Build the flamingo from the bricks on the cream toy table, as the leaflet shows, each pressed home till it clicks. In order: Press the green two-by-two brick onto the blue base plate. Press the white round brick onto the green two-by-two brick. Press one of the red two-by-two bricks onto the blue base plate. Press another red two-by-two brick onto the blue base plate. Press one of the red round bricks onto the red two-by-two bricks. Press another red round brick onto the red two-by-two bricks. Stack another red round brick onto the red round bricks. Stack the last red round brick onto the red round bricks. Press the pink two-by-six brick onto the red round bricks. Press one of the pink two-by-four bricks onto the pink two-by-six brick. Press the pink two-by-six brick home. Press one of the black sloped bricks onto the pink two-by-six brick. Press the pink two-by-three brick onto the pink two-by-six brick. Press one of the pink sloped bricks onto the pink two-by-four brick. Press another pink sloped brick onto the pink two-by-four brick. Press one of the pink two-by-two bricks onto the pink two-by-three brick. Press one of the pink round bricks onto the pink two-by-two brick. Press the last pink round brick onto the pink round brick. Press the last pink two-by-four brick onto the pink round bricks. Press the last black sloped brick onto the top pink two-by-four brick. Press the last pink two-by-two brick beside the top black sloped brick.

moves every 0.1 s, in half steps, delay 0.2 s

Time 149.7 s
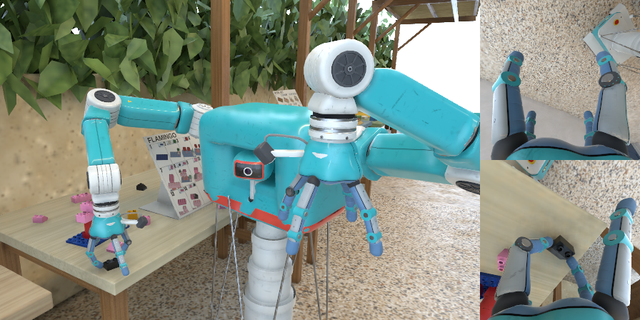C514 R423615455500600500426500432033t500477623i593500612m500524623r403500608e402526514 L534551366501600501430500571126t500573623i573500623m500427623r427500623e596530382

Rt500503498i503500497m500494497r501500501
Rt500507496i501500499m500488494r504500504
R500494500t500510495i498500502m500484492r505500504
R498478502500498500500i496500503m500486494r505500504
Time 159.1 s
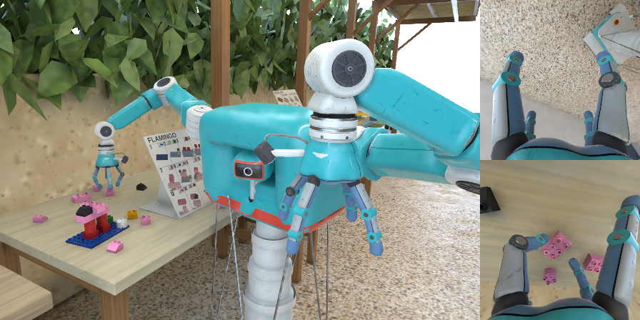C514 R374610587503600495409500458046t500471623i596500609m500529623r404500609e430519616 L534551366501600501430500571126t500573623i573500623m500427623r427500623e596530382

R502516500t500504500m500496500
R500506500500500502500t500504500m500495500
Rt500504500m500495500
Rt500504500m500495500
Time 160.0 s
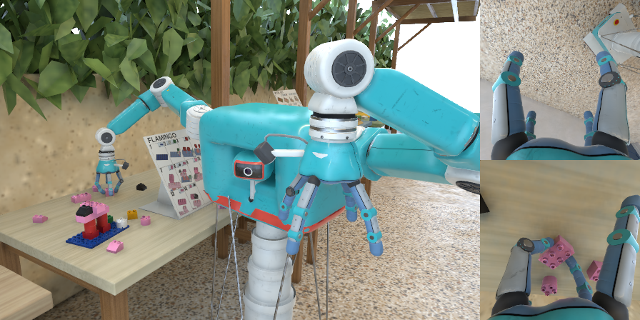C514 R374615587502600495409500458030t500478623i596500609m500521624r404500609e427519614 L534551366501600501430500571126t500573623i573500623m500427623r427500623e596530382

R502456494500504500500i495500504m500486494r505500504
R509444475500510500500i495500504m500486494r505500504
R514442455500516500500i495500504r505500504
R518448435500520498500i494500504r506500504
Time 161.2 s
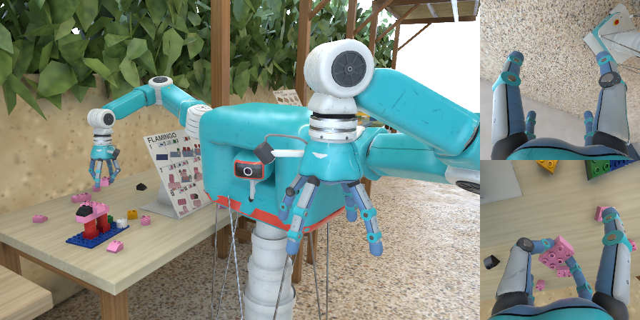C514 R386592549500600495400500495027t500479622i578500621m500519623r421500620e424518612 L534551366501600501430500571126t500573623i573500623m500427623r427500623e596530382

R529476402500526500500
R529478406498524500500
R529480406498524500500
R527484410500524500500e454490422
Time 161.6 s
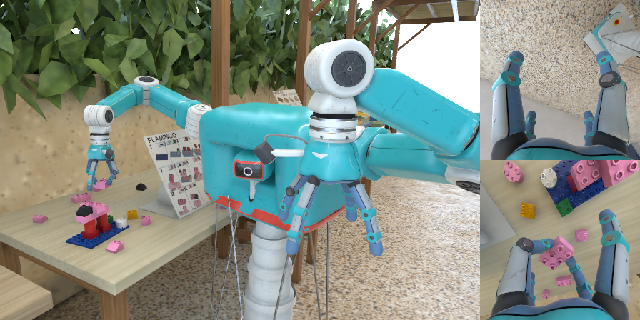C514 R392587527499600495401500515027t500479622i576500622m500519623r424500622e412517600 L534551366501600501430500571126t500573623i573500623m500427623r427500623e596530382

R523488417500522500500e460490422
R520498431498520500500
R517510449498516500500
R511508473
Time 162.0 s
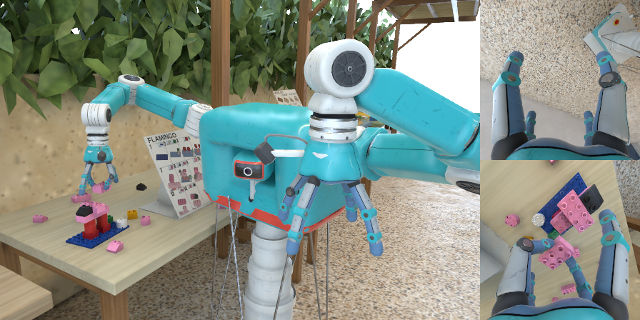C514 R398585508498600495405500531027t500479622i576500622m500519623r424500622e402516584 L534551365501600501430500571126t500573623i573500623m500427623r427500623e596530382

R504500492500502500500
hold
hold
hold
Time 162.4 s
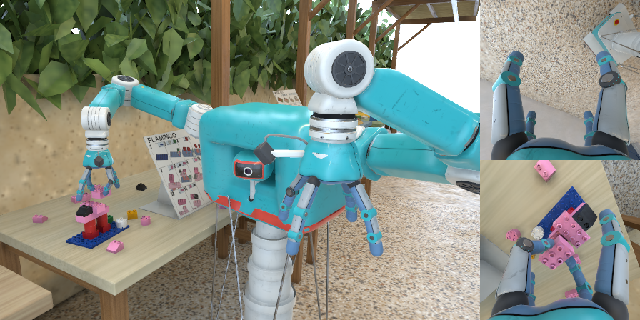C514 R399586503498600495407500536027t500479622i576500622m500519623r424500622e399517577 L534551366501600501430500571126t500573623i573500623m500427623r427500623e596529382

hold
hold
R500498504
hold
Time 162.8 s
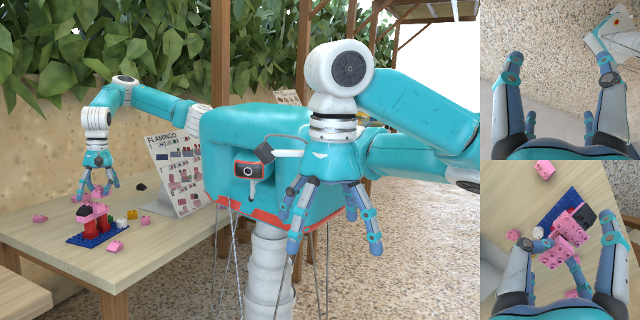C514 R399586503498600495407500536027t500479622i576500622m500519623r424500622e399517577 L534551366501600501430500571126t500573623i573500623m500427623r427500623e596529382

hold
hold
R504502500502500500500t500516492i502500499m500477487r498500499
R504506502504502500500t500524486m500467477
R502512502i501500500m500466476r499500499
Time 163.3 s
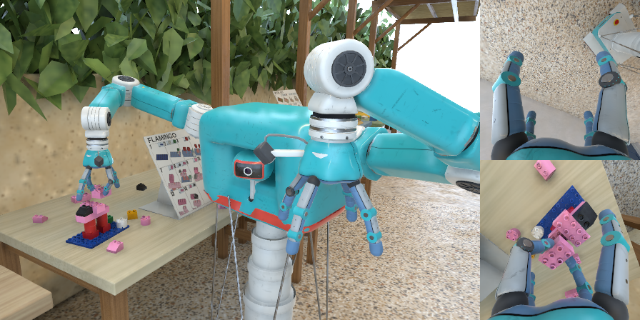C514 R399586503498600495407500536027t500479622i576500622m500519623r424500622e399517577 L534551366501600501430500571126t500573623i573500623m500427623r427500623e596529382

R500516500t500524485i499500500r501500500
R500516500
R502516500
R502514500
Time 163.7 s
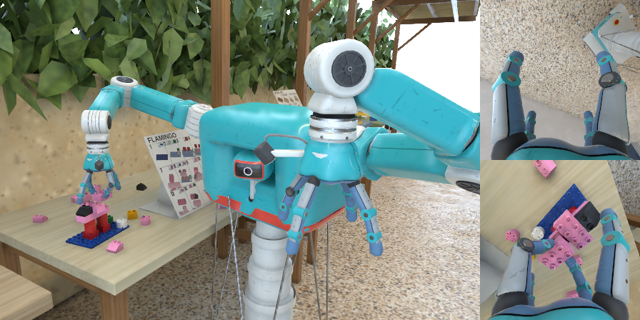C514 R400589503498600497407500537025t500480622i577500621m500519622r424500621e398517576 L534551366501600501430500571126t500573623i573500623m500427623r427500623e596529382

R500510500
R500506500
R500504500
hold
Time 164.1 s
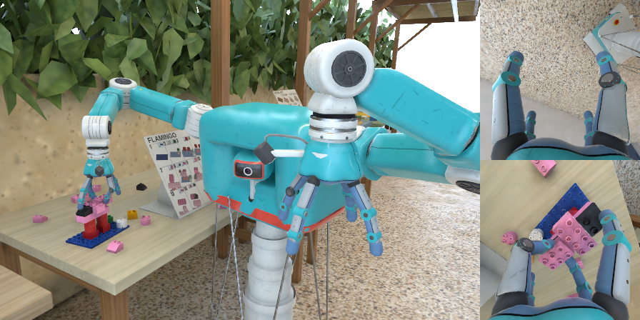C514 R400593503498600497407500537025t500480622i576500621m500519622r424500621e397519575 L534551366501600501430500571126t500573623i573500623m500427623r427500623e596529382

hold
R500500502
R502506502
R502510502
R500512502
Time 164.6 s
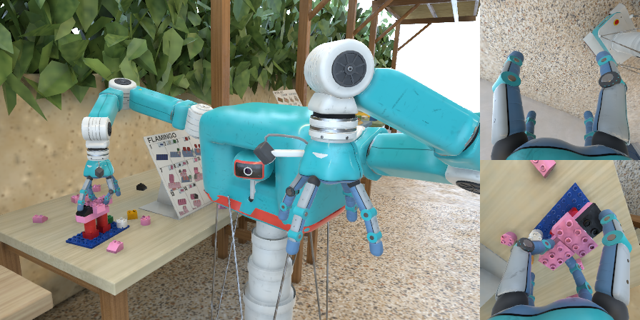C514 R400594503498600497407500537025t500481622i576500621m500519622r424500621e397519574 L534551366501600501430500571126t500573623i573500623m500427623r427500623e596529382

R500512502
R502510502
R502512502
R500514502
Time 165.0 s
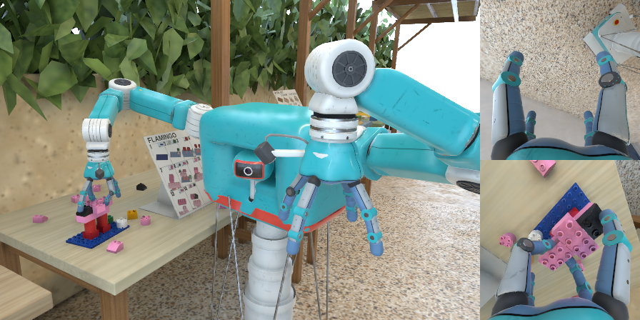C514 R400595503498600496407500537025t500481621i576500621m500519622r424500621e397519574 L534551366501600501430500571126t500573623i573500623m500427623r427500623e596529382

hold
hold
R500500500t500512494m500481490
R500500502t500501500m500499500
R500500502t500499500m500501500
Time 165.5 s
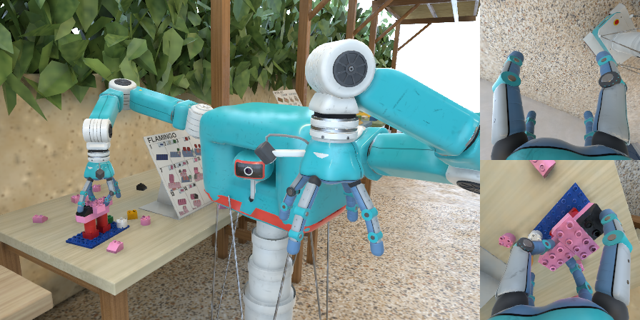C514 R400595503498600496407499537025t500481621i576500621m500519622r424500621e397520574 L534551366501600501430500571126t500573623i573500623m500427623r427500623e596529382

R500496502t500498500m500502500
R500494500t500497500m500503500
R500488500t500500499i501500499m500501500r499500499
R502470498t500493500i508500496m500508500r492500496
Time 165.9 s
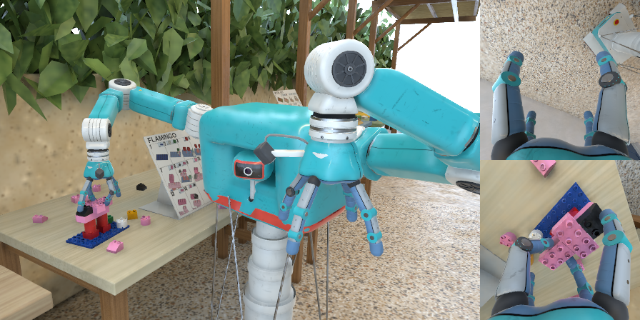C514 R400595503498600497407500537031t500478622i576500621m500522622r424500621e397520574 L534551366501600501430500571126t500573623i573500623m500427623r427500623e596530382

R508456494t500493501i513500493r489500494
R520458471502500498500i512500493m500507500r485500491
R537466446t500497501i511500492m500504501r488500492
R548480427r491500493
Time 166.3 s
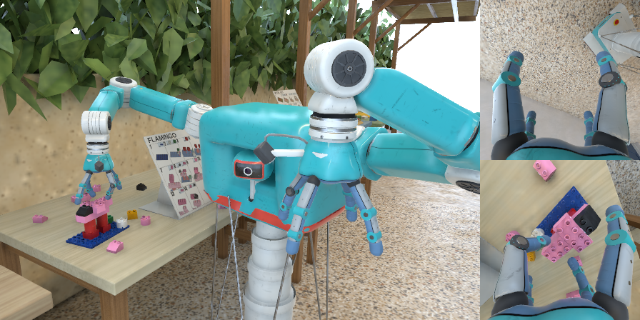C514 R401588502498600497407500537043t500471622i585500616m500528622r416500617e398518575 L534551366501600501430500571126t500573623i573500623m500427623r427500623e596529382

R552492421502500500500i505500496r495500496e487492409
R552516423502502498500r497500497e491500402
R546538431502502498500i502500499
R533562450r499500499
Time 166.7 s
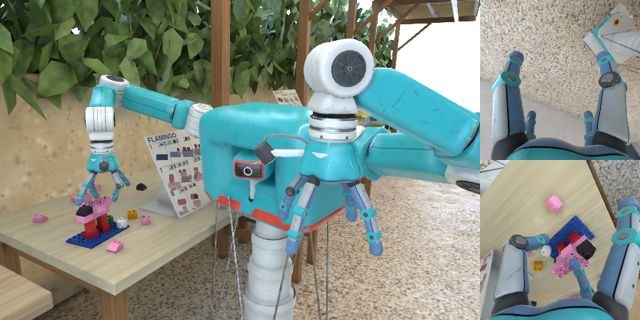C514 R411585486499600499407500537048t500470623i594500610m500531623r406500610e395516558 L534551366501600501430500571126t500573623i573500623m500427623r427500623e596529382

R520574469502500500500i501500499
R511570485
R504556494i501500499
R502532500500500500500
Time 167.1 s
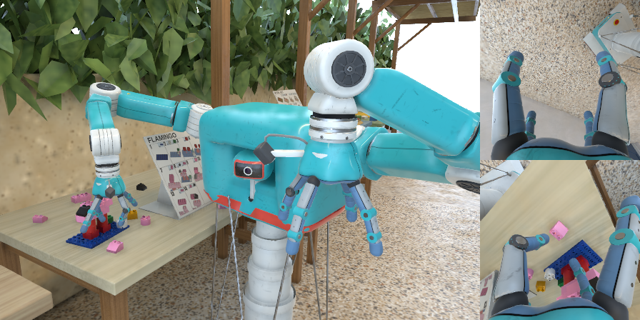C514 R418600476501600501408500538048t500470623i595500609m500531623r404500608e394522542 L534551366501600501430500571126t500573623i573500623m500427623r427500623e596529382

hold
hold
R500496502
R500498502
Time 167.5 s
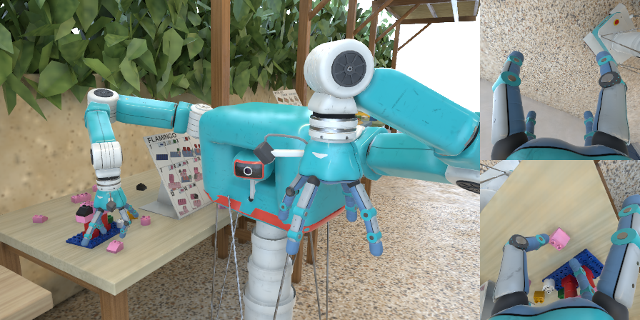C514 R418606475501600501408500538048t500470623i597500608m500531623r404500608e393527539 L534551365501600501430500571126t500573623i573500623m500427623r427500623e596529382

R502510502498500500500
R504522502t500503501m500496500
R504530502t500503499i499500501m500494498
R502530502t500503500m500496500
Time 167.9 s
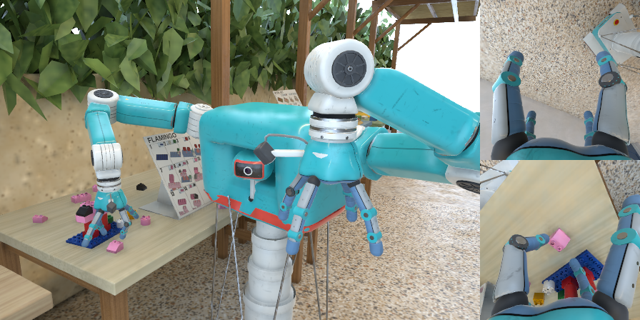C514 R418608476501600500408501538048t500470623i597500608m500531623r404500608e393527539 L534551366501600501430500571126t500573623i573500623m500427623r427500623e596529382

R500524502t500505500m500495500
R500516502
R500506500t500505500m500495500
R502500500t500505500i501500499m500495500
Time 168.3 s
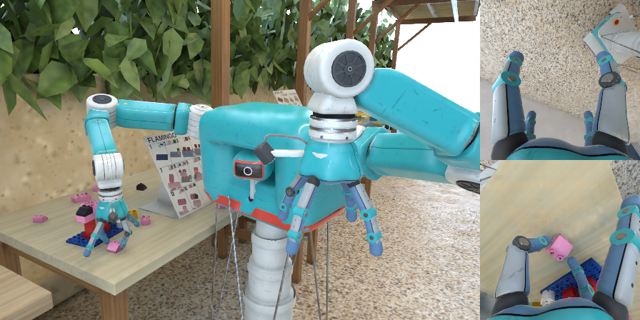C514 R418614476501600500408501538037t500475623i596500609m500525623r404500608e393531538 L534551366501600501430500571126t500573623i573500623m500427623r427500623e596529382

Rt500505500m500495500
Rt500505500m500497500
Rt500503499i499500501m500494498
R500498502t500506497i496500504m500488495r502500502
R500494502t500509495i495500504m500483492r504500503e502494496
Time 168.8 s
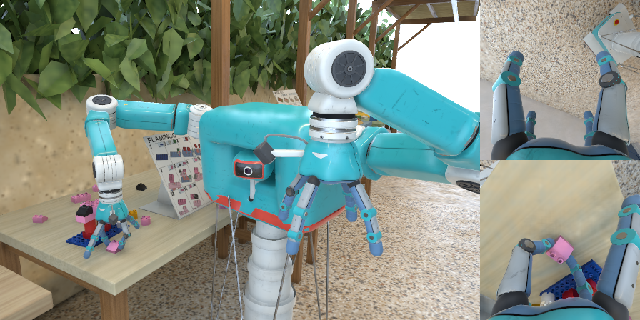C514 R419615476501600500408501538029t500480624i596500608m500522624r404500608e393532537 L534551366501600501430500571126t500573623i573500623m500427623r427500623e596529382

R500476502500498502500i495500504m500485493r505500504e502478504
R500456502498494502500t500511495i495500504m500484493r505500504
R500448502500478502500i495500504m500485493r505500504
R500446502500458500500i494500504r505500504
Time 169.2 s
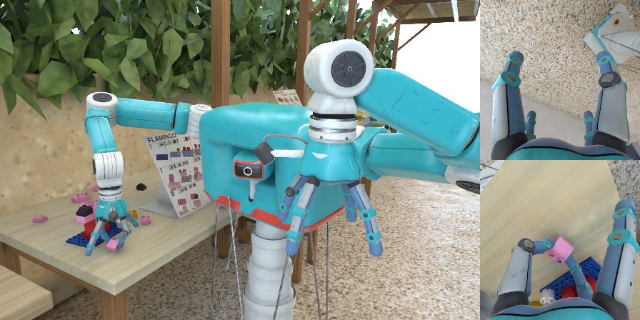C514 R418612476500600500407500537027t500480623i591500613m500520623r408500612e393530537 L534551365501600501430500571126t500573623i573500623m500427623r427500623e596529382

R498440504500446500500i494500504r506500504
R494434508500442500500i494500504r506500504
R491432513500438500500i494500503r506500503
R487434515500434500500r506500503
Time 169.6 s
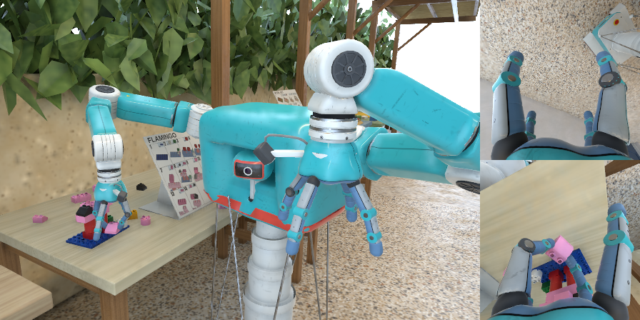C514 R418599476500600499400500505027t500480623i585500617m500520623r414500616e393524541 L534551365501600501430500571126t500573623i573500623m500427623r427500623e596529382

R481438523502434500500r506500503
R474444531502434500500i496500502e505476546
R464460540500434500500e505484554
R458474544500434500500i496500502r503500502
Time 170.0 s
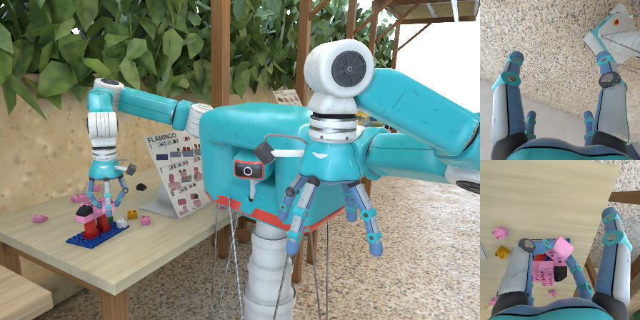C514 R414586480500600500409500458027t500480623i579500620m500520623r421500620e394518548 L534551365501600501430500571126t500573623i573500623m500427623r427500623e596529382

R456488546500438500500
R458496544500442500500
R468510536502446500500
R477520525502454500500
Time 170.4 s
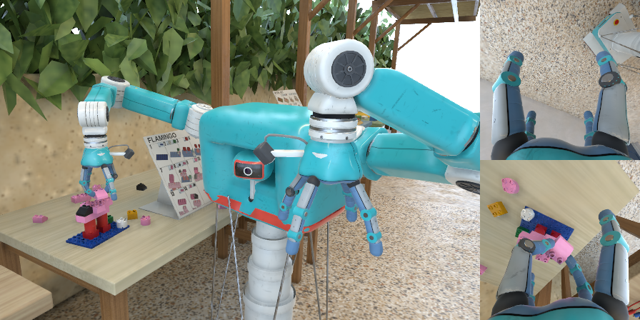C514 R404581490500600499439499420027t500480623i575500622m500520623r424500622e395517560 L534551366501600501430500571126t500573623i573500623m500427623r427500623e596530382

R489516513500474500500
hold
R502498502
hold
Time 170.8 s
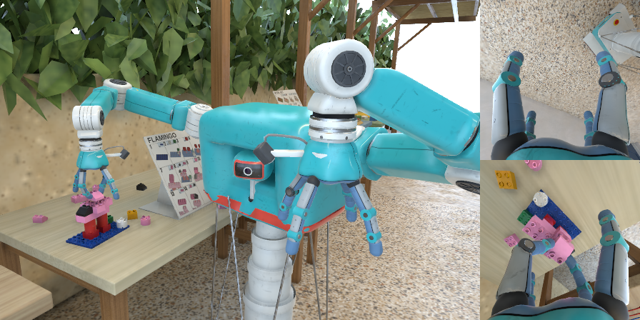C514 R400585494501600500463500407027t500480623i575500622m500520623r424500622e395519566 L534551366501600501430500571126t500573623i573500623m500427623r427500623e596530382

R500498502500500502500t500514494i501500499m500481491r499500499
R502502500502500504500t500521488i503500499m500471482r498500499
R504506500504498504500t500526484i502500499m500465475
R504510502504498502500r499500500
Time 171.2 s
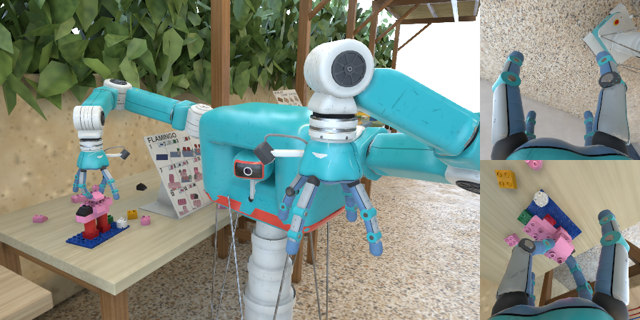C514 R400585494500600500463500407026t500481623i575500622m500520623r424500622e395519566 L534551366501600501430500571126t500573623i573500623m500427623r427500623e596529382

R502512502i498500500r501500500
R502510502m500464475
R500508500
hold
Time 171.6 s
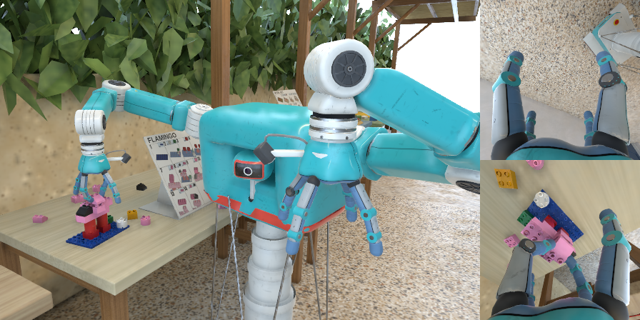C514 R401588494499600502464502407025t500482622i576500621m500520623r424500621e395520564 L534551366501600501430500571126t500573623i573500623m500427623r427500623e596529382

hold
hold
R502504502
R502506502
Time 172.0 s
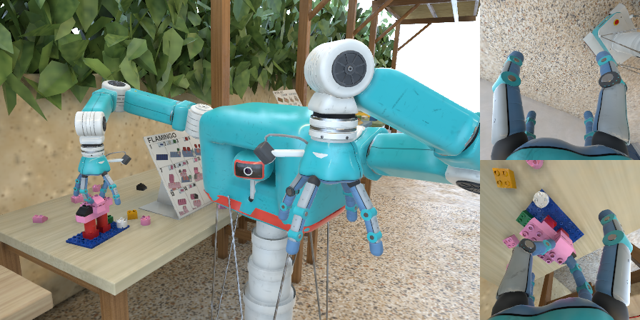C514 R400589494499600502464501407025t500481622i575500621m500520623r424500621e394521564 L534551366501600501430500571126t500573623i573500623m500427623r427500623e596529382

R500510502
R500512502
R500512502
R500510504
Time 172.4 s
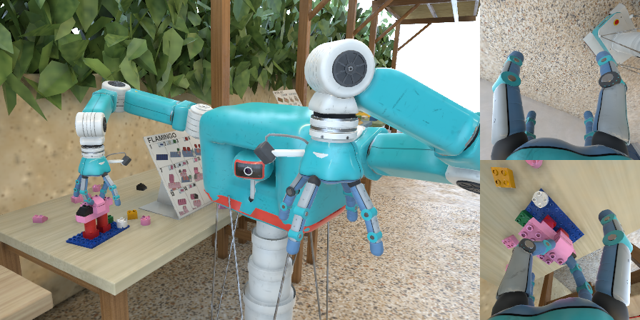C514 R401589494498600502464501407025t500482622i575500621m500520623r424500621e394521564 L534551366501600501430500571126t500573623i573500623m500427623r427500623e596529382

R500512504
hold
R500512502
hold
hold
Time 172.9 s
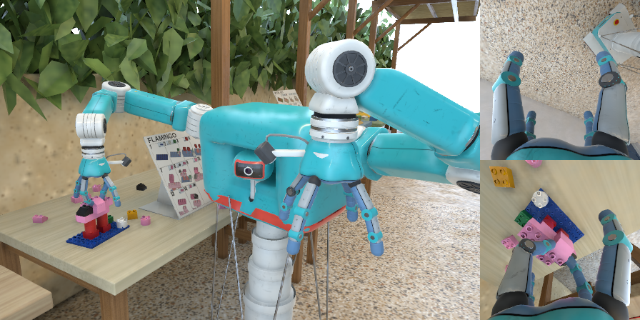C514 R401590494498600501464501407025t500482622i575500621m500520622r424500621e394521564 L534551366501600501430500571126t500573623i573500623m500427623r427500623e596529382

R500500502t500513493m500480490
Rt500499500m500499500
R500500502t500499500m500501500
R500496502t500498500m500502500
R500494502t500497500m500503500
